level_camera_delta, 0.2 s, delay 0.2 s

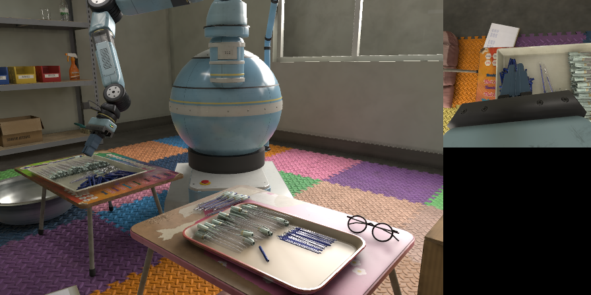R -462 302 1206, -36 76 -54, -83 0 56, 4. Camera 723, 0 24 97, 100 1 0

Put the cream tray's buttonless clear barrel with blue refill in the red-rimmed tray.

R484515541500494500522
